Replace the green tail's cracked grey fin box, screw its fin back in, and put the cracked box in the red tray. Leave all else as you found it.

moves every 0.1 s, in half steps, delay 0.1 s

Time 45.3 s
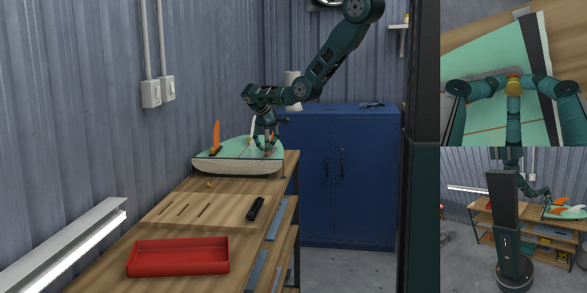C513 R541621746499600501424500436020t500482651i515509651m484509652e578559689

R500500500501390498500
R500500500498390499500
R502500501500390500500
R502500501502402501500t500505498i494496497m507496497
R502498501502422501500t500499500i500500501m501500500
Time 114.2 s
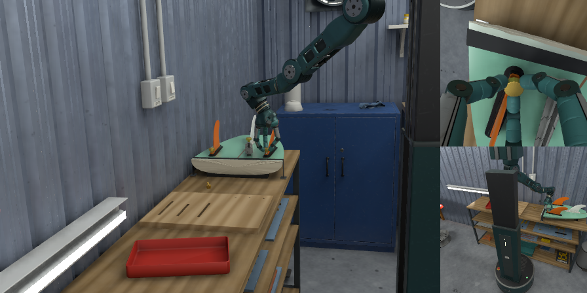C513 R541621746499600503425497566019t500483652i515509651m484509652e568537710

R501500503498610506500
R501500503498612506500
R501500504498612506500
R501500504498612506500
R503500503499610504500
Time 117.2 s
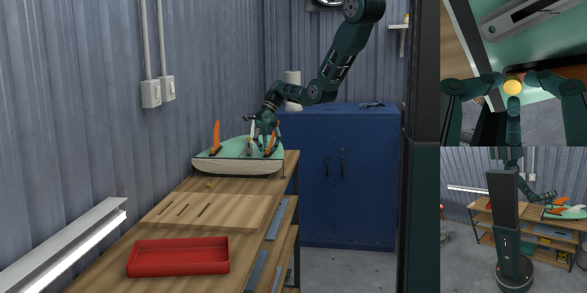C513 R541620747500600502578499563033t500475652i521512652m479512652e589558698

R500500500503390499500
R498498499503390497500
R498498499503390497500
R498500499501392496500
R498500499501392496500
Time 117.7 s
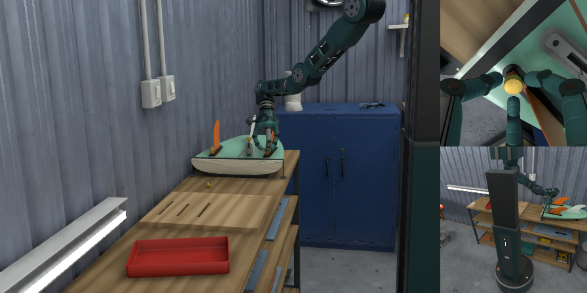C513 R541621747498600503474497597033t500475652i521512652m479512652e574540711

R499498497503390499500
R501498498503390499500
R501500498503390497500
R501500498502390494500
R501502498502390494500
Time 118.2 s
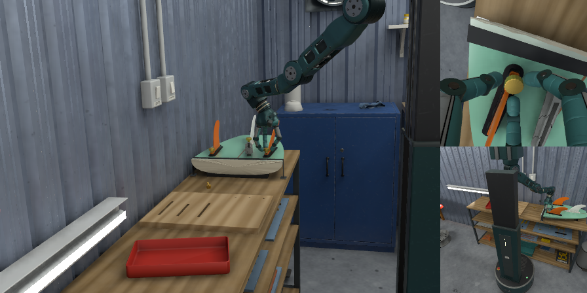C513 R541620747498600502403497526033t500475652i521512652m479512652e569544703

R500502500503390497500
R500500500501390498500
R501500498499392496500
R501500498501392496500
R503502499501390498500
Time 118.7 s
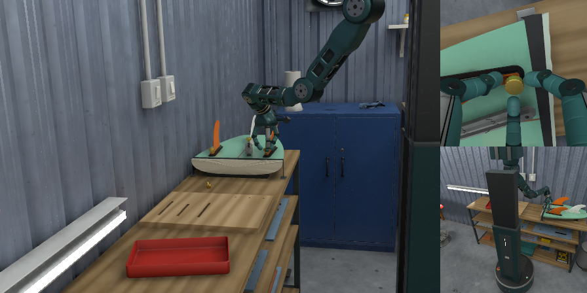C513 R541620747499600501429500430033t500475652i521512652m479512652e578559689

R501502498499390497500
R503500499499390497500
R502500501500390500500
R502502501502400501500t500505500i496498500m504498500
R502502501502420501500
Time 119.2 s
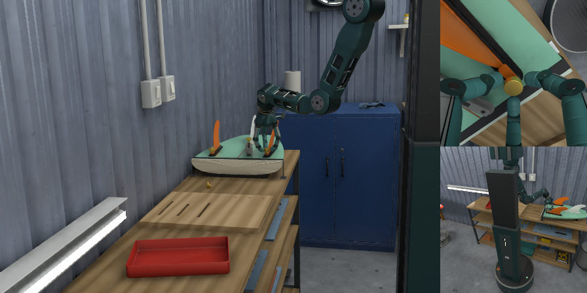C513 R541621746500600500523500403032t500476652i521512652m479512652e590567681

R499500502500446500500
R499500502500476500500t500504500i496498500m504498500
Rt500502499i498499499m502499499
Rt500506497i493496496m508495496
Rt500507497i491495495m511494495
R502500501500512500500t500507497m510494495
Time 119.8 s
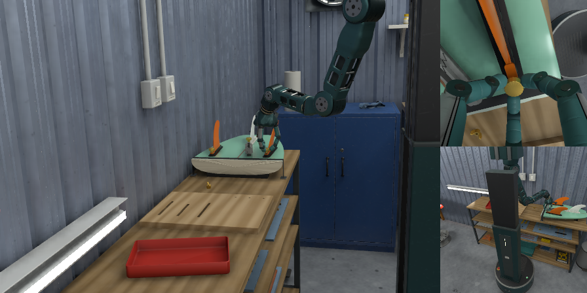C513 R541621747500600500546500411022t500482652i516509652m483510652e592567681

R500500500500534500500
R501500498500562500500
R501500498500590500500
R500500500500604500500t500507497i492495496m510494495
R500500500500610500500t500508496i490494495m512493494
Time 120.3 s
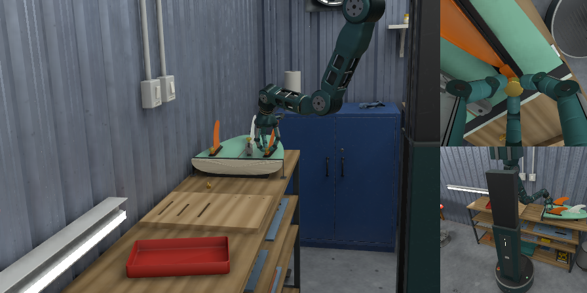C513 R541621747500600500503500400020t500482652i515509651m483510652e588566682

R500500500501610503500t500509496i489493494m513492493
R500500500501610503500t500510496i488493494m514492493
R500500500501610503500
R499500502499610504500
R499500502499610504500
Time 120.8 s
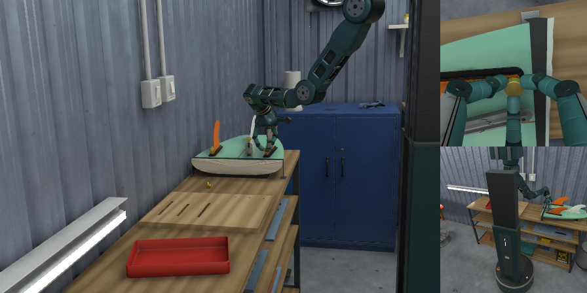C513 R541621746498600502410499456019t500483651i515509651m484509652e573554694

R499500502499610504500
R499500502499610504500
R499500502497610503500
R499500504496610505500
R501500504498610506500
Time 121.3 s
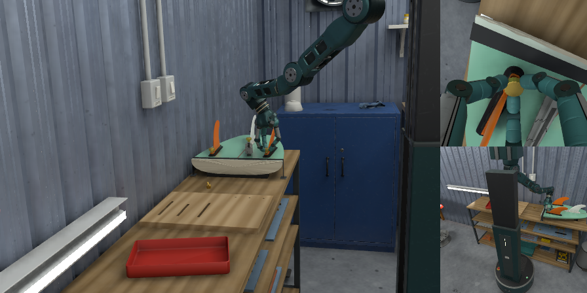C513 R541621746498600503412497547019t500483651i516509651m484509652e568541706

R501500503498610506500
R501500503498612506500
R501500504496612505500
R501500504496610505500
R501500503499610504500
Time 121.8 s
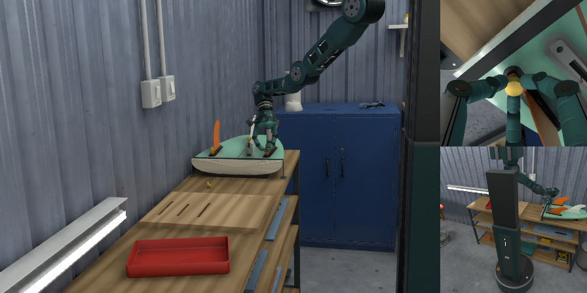C513 R541621746499600502507498600019t500483652i516509651m484509652e579546709

R503500503499612504500
R503500503499612504500
R503500503499612502500
R503500503499612502500
R504500501499612502500
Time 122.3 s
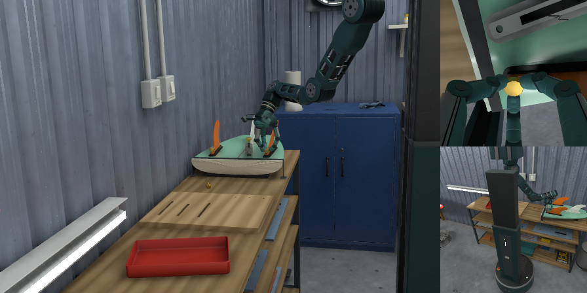C513 R541621746501600501584499554019t500482652i515509651m484509652e589558699

R504500501499612502500
R502500501502612501500
R502500501504602501500t500506497i494496497m507496496
R502500501504580501500t500501500i499500500m501499500
R502500501502554501500t500499500i501501500m499500500
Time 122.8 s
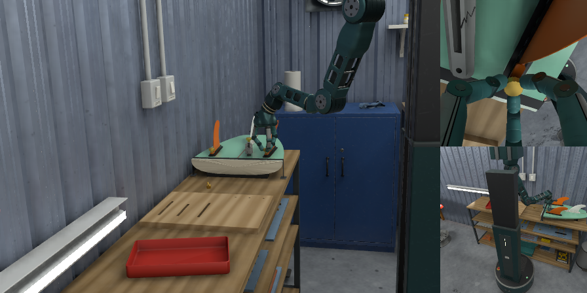C513 R541621747500600499586499449020t500482652i515509651m484509652e594567684

R502500501502526501500t500498500i502501500m499501500
Rt500498500i502501500m499501500
Rt500498500i502501500m498501500
Rt500497500i502501500m497502500
hold
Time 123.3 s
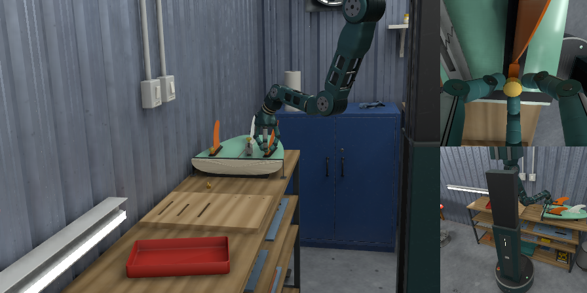C513 R541621747500600499576499435026t500479652i518510652m481511652e594567682

R498498499502490501500i502501500
R498498499500466500500t500499500i502501501
R500500500500440500500t500499500i502501501
R502500501500414500500i502501501
R502498501500398500500t500499500
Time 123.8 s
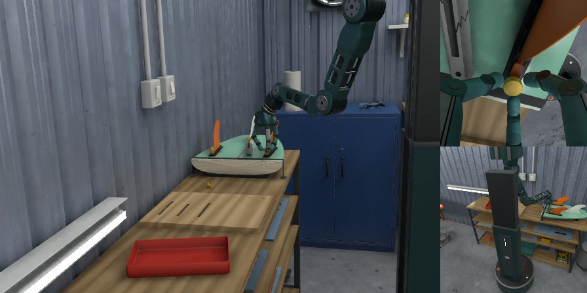C513 R541621746501600500596499473032t500476652i520512652m479512652e594566686

R499498502502390501500m499500500
R499500502502390501500
R499500502502390501500
R499498504502390501500
R497498501502390501500
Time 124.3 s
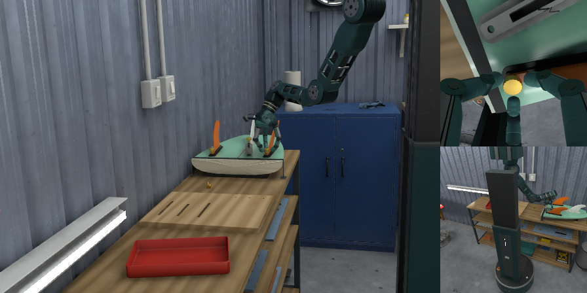C513 R542621747500600502579499562033t500475652i521512653m479512652e589559698

R498500499503390499500
R500500500503390499500
R500498500503392499500
R499498497503392497500
R499500497503390497500
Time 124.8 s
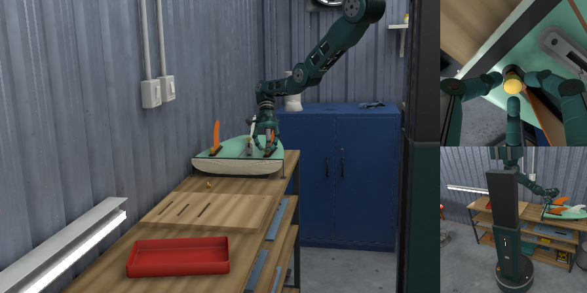C513 R541621747498600503487497599033t500475652i521512653m479512652e577544710

R498500499503390497500
R498498499503390497500
R498498499503390497500
R500502500503390497500
R501502498502392494500
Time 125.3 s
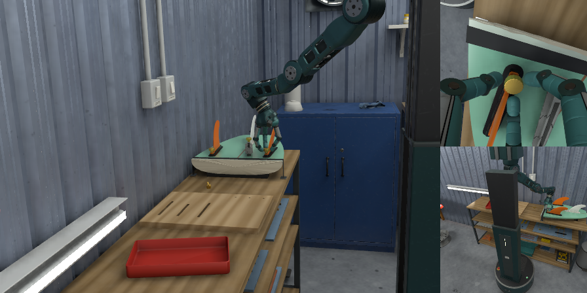C513 R541621747497600503407496537033t500475652i521512653m479512652e569541706

R501500498502392494500
R501500498501390496500
R501500498501390496500
R501500498501390496500
R502502501499390497500
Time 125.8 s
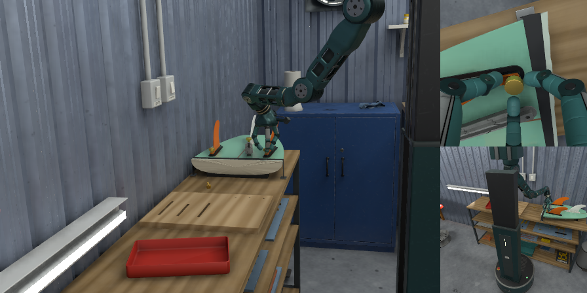C513 R541621747498600501421500439033t500475652i521512653m479512652e575556692

R502502501499392497500
R503502499501390498500
R501502498500390500500
R500500500500398500500t500504500i496498500m503498500
R501500503502418501500t500505500
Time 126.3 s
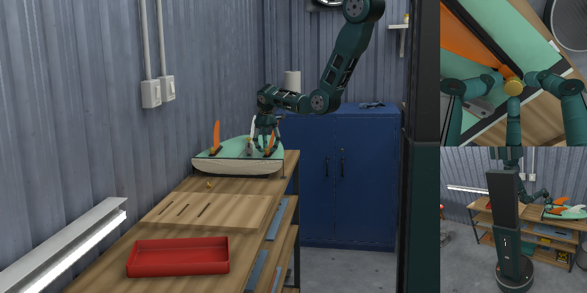C513 R541621746500600499522499402032t500476652i521512653m479512652e590566681

R501500503502444501500t500505500i495497500m504498500
R502500501500472500500t500505500i496497500m504498500
Rm504498500
Rt500501499i497498498m502499499
Rt500504497i493496496m507496496
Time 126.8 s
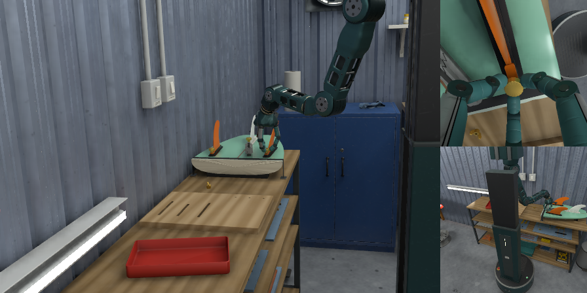C513 R541621747500600500546500411022t500482653i516509653m482510653e592567681

Rt500507496i489494494m510494494
R500500500500502500500i491495495
R500500500500520500500m509495496
R501500498500546500500
R501500498500574500500
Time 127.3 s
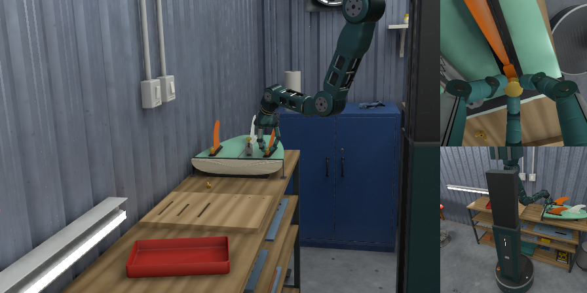C513 R541621747500600500536500407020t500482651i515509652m483510652e592567681

R500500500500598500500t500507497i491495495m510494495
R498500499500608500500t500508496i489494494m511493494
R498500499500610500500t500509496i488493494m513492493
R498500499501610503500t500510496i487493493
R500500500503610503500m513492493
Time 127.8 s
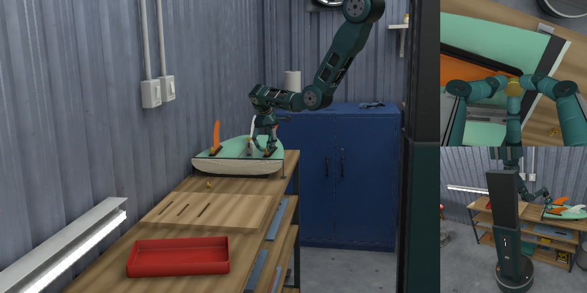C513 R541621746499600500445500416019t500483651i515508651m483510651e582562686

R499500502501610504500m513492493
R497500501499610504500
R499500502499610504500
R499500504498610506500
R499500504496610505500
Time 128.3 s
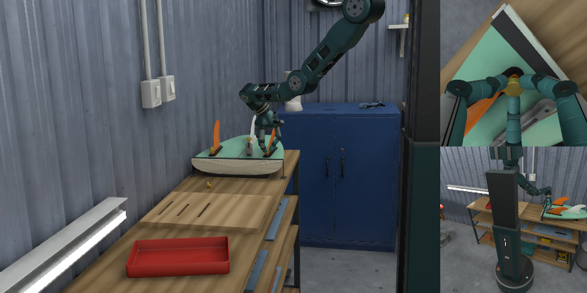C513 R541621746498600504400498505019t500483651i515509651m483510651e571550698

R501500504496610505500
R501500504496610505500
R501500504496612505500
R501500504498612506500
R503500505498612506500
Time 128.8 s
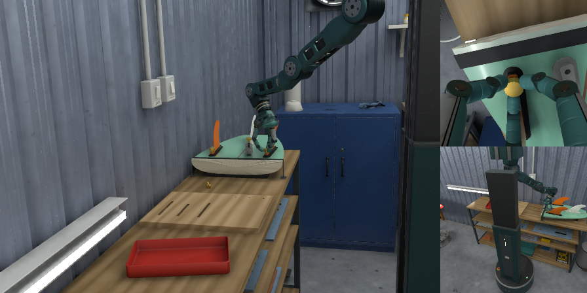C513 R541621746499600504463496593019t500483651i515509652m484509651e572539711

R503500505498612506500
R503500503498612506500
R503500503498612506500
R503500503496612505500
R503500503497612503500
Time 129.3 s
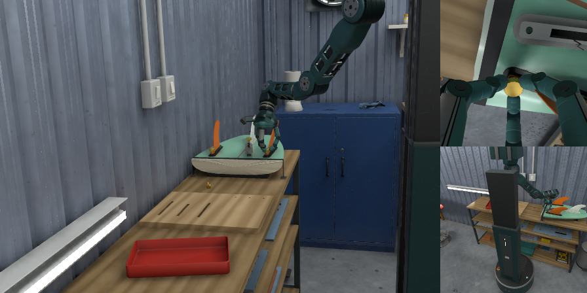C513 R541621746500600503554498584019t500483652i515509652m484509651e583551705

R504500501497612501500
R504500501499612502500
R504500501499612502500
R504500499499612502500
R504500499501610503500t500509496i489494495m511493495
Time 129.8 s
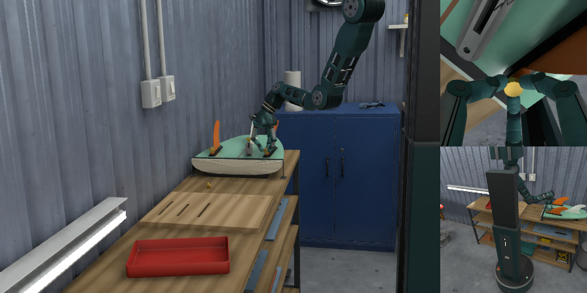C513 R541621747501600499599499485019t500482652i515508651m484509651e593565689

R503500499504594501500t500504498i495497498m505497498
R503500499504572501500t500499500i501500500m500500499
R503500499502542501500i501501500m499500500
R500500500502516501500t500499500i502501500m499501500
Rt500498500i502501500m498501500
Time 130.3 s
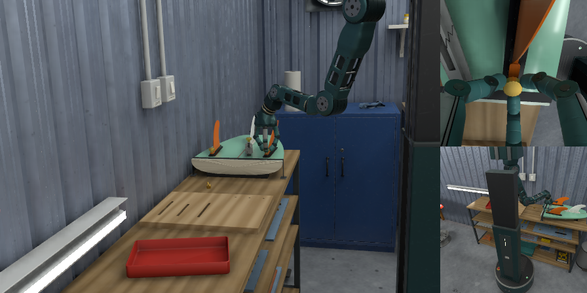C513 R541621747500600499576499435023t500480652i516509652m482510652e594567682

Rt500497500i503502500m497502500
hold
Rt500498500i503502500
R500498500500482500500t500498500
R500500500500456500500i502501500
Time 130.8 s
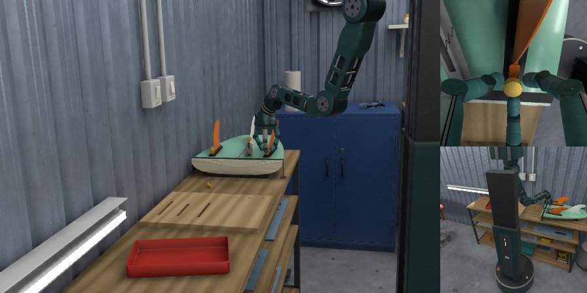C513 R541621747500600500579500439030t500477652i520511652m479512652e594567683

R500500500500428500500
R500498500500404500500t500499500
R501498503499394502500m499500500
R499498504499392502500m499500501
R499498502502390501500
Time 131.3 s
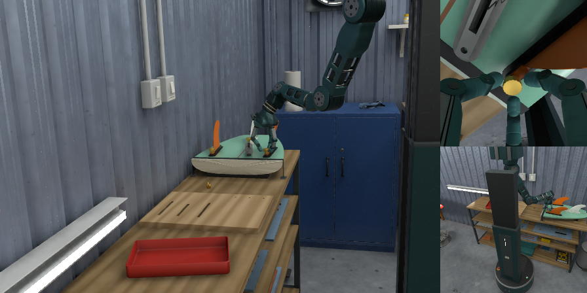C513 R541621746500600500599500511032t500475652i521512652m479512652e593564690

R499498502504390501500i502501501
R499500502502390501500
R497500501503390499500
R498500499504390499500
R500498500503390499500
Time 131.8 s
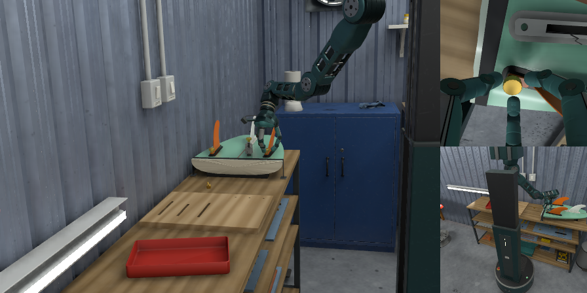C513 R541621747498600503530498595033t500475652i521512652m478512653e582549707

R500498500503390497500
R498498499503392497500
R499500497501392496500
R499500497501390496500
R499500497503390497500
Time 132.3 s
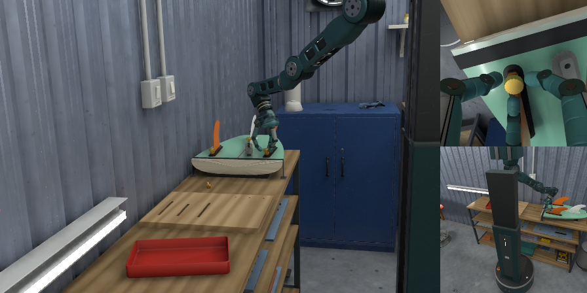C513 R542621747498600503432497574032t500475652i521512653m480512652e569537710

R498500499503390497500
R500502500503390497500
R500500500503390497500
R501500498501390496500
R501500498501390496500
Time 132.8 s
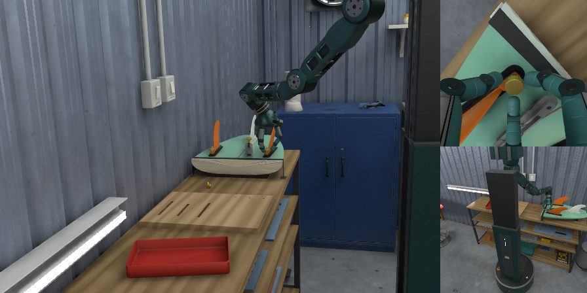C513 R541621747497600502401497488033t500475652i522512653m479512653e571549699

R501500498501390496500
R501500498499392496500
R502502501499392496500
R502502501501390498500
R503502499500390500500
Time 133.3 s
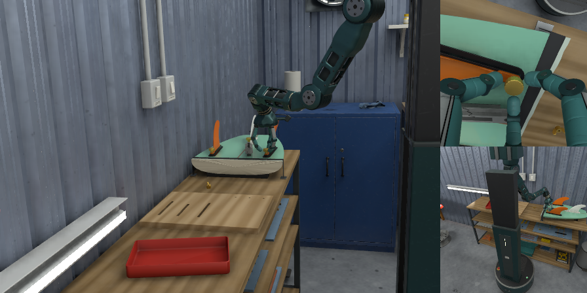C513 R541621747500600500470500405033t500475652i522512653m479512653e584563684

R503502499500392500500i499499500m501499500
R500500500500406500500t500504500i496497500m505497500
R499500502500426500500
R501500503502456501500t500504500i495497500m505497500
R502500501502482501500t500504500i496498500
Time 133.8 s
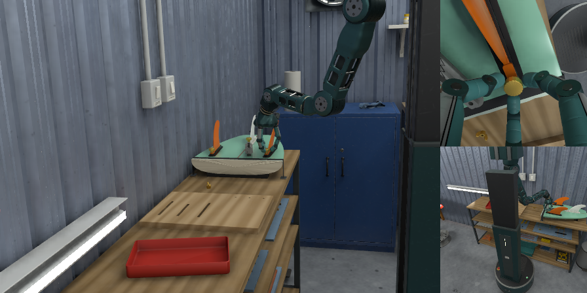C513 R541621747500600500545500411025t500479652i518510653m482510653e592567681

Rt500500501i499499499m502499499
Rt500503499i495497498m507496497
Rt500506497i491495495m511493494
Rt500507496i490494495m512493494
R499500502500508500500
R500500500500532500500
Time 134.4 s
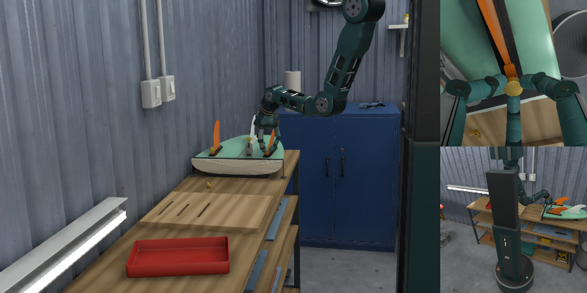C513 R541621747500600500544500410020t500482651i515509652m484509652e592567681

R500500500500558500500
R500500500498584499500
R500500500500602500500t500505498
R500500500502610501500t500506498i491495495m512493494
R500500500501610503500t500507497i489494494m513492493
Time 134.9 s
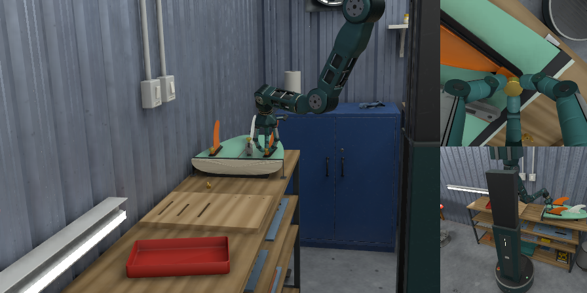C513 R541621746499600500466500406020t500481651i515509652m484509652e584563684

R499500502501610503500t500509496i487493493m515491492
R501500503501610503500
R501500503501610503500
R501500503499610504500
R501500503498610506500
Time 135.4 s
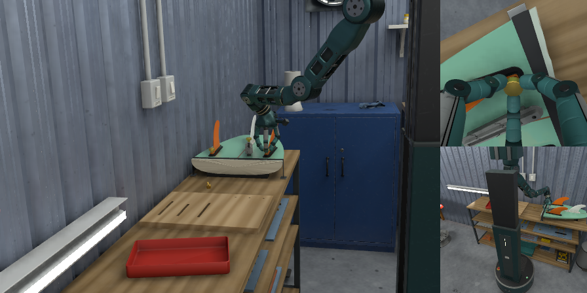C513 R541621746498600503402498482019t500482651i515509651m484509652e572551696

R501500503498610506500
R501500503496610505500
R501500503496610505500
R501500503496610505500
R501500503496612505500
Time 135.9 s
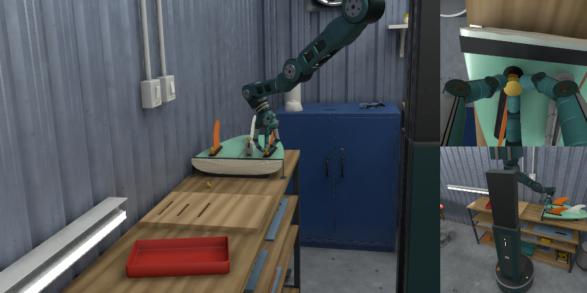C513 R541621746498600504427496568019t500482651i515509651m485509652e569540708

R503500503496612505500
R503500503496612505500
R502500501496612505500
R502500501498612506500
R502500501498610506500
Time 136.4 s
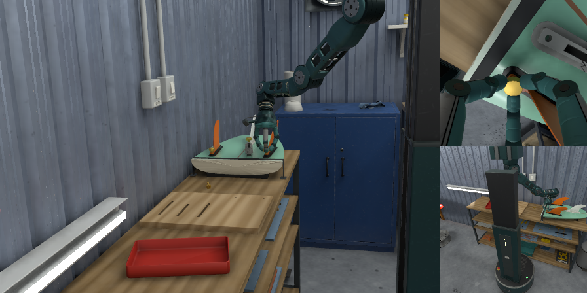C513 R541621747500600503533497594019t500482651i515509652m485509652e581549707

R502500501496610505500
R502500501497612503500
R502500501497612501500
R502500501499612502500
R502500501501612503500
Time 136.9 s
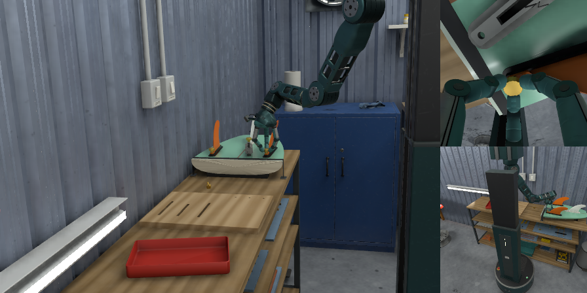C513 R541621747501600499598499519019t500481651i515509651m485509652e591562693

R502500501501612503500
R502500501501606503500t500506498i492495496m509494495
R500500500502586501500t500501499i498499499m502499499
R500498500504560501500t500499500i501500500m499500500
R500500500504532501500t500499500i501501500m499501500
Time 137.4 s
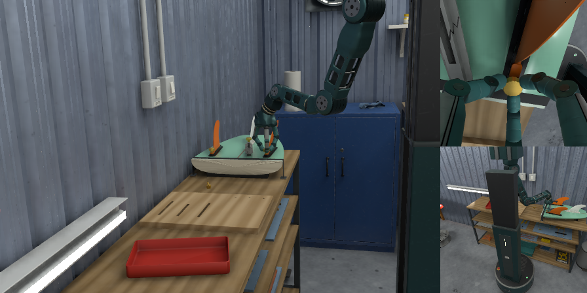C513 R541621746500600499579499438022t500480652i516509652m484509652e594567683

R499500502t500498500i502501500m499501500
Rt500498500i502501500m498501500
Rt500497500i503502500m498501500
Rt500499500i502501500
hold
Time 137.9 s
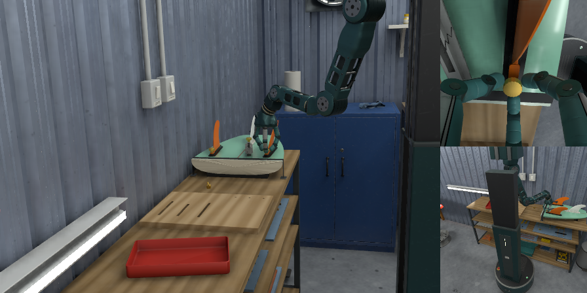C513 R541622747500600500576500435027t500477652i518510652m481511653e594567682

R500498500500482500500i502501500m498501500
R500498500500456500500t500499501m498501500
R500500500500428500500i502501501
R500500500500404500500
R501498503500392500500t500499500i501501501
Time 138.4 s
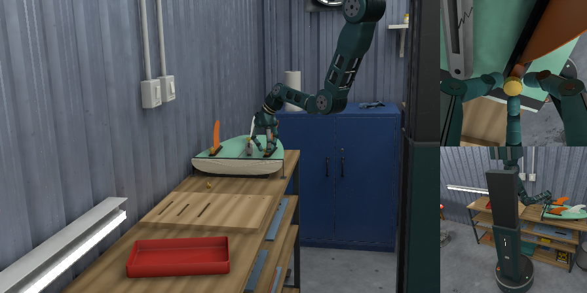C513 R541621746501600500596499470031t500476653i520512652m479512653e594566685

R499498502501390503500
R499498502501390503500
R499500504504390501500
R499500502504390499500
R498500499503390499500
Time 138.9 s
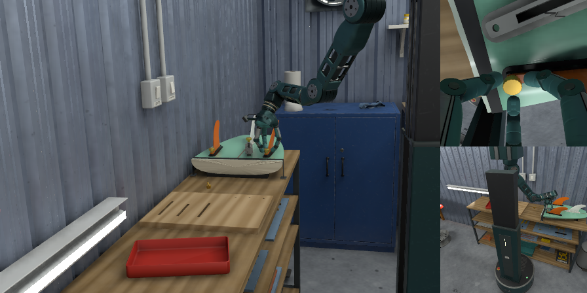C513 R541621747499600502573499568032t500475652i521512653m479512653e589558699

R498498499503392499500
R500498500503392497500
R500500500503390497500
R498500499503390497500
R499498497503390497500
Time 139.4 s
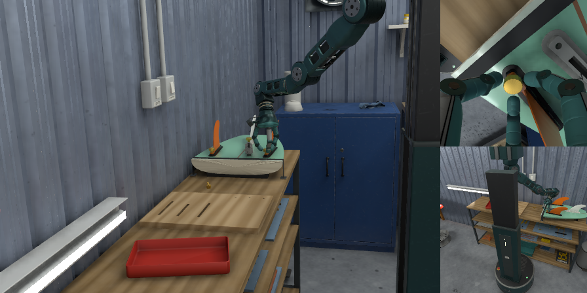C513 R541621747498600504468496595033t500475652i521512653m479512653e573540711

R499498497503390497500
R499500497503392497500
R497500501503392497500m498501500
R500502500502390494500
R500500500504390495500
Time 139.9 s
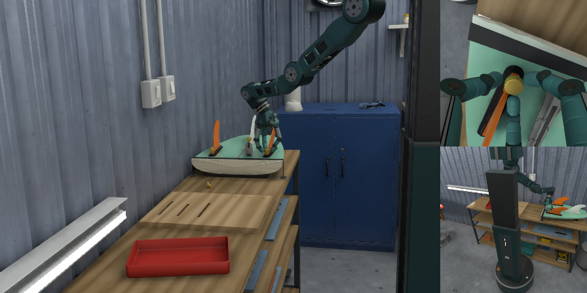C513 R541621747497600503402496520033t500475652i521512653m479512652e569545702

R501500498503390497500
R501500498501390496500
R503500499500392494500
R503502499499392496500
R501502498499390497500
